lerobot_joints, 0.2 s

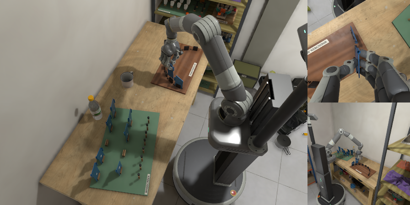R joints 30 35 -25 98 3 72 -129, 423 -377 173, -2 18 -98, 72 68 11, 0, tips 0 -12 175, 30 8 178, 0 8 177, -30 11 178. Torso joints 860. Base. Camera 361 697 1338, 9 -55 -83, -99 -15 0
{"j1.pos": 30.0, "j2.pos": 34.7, "j3.pos": -25.3, "j4.pos": 98.5, "j5.pos": 2.8, "j6.pos": 71.6, "j7.pos": -129.0, "grip.pos": 0, "thumb_x.pos": 0.0, "thumb_y.pos": -12.4, "thumb_z.pos": 175.3, "index_x.pos": 30.3, "index_y.pos": 8.4, "index_z.pos": 178.5, "middle_x.pos": 0.0, "middle_y.pos": 7.8, "middle_z.pos": 176.9, "ring_x.pos": -30.3, "ring_y.pos": 11.3, "ring_z.pos": 177.9, "t1.pos": 859.7, "forward.pos": 0.0, "left.pos": 0.0, "turn_left.pos": 0.0}

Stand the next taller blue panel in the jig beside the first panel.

{"j1.pos": 30.5, "j2.pos": 35.3, "j3.pos": -24.9, "j4.pos": 98.1, "j5.pos": 2.9, "j6.pos": 72.5, "j7.pos": -129.6, "grip.pos": 0, "thumb_x.pos": 0.0, "thumb_y.pos": 2.7, "thumb_z.pos": 167.5, "index_x.pos": 30.3, "index_y.pos": -3.4, "index_z.pos": 173.5, "middle_x.pos": 0.0, "middle_y.pos": 2.5, "middle_z.pos": 174.1, "ring_x.pos": -30.3, "ring_y.pos": 0.5, "ring_z.pos": 173.8, "t1.pos": 859.7, "forward.pos": 0.1, "left.pos": 0.0, "turn_left.pos": 0.0}
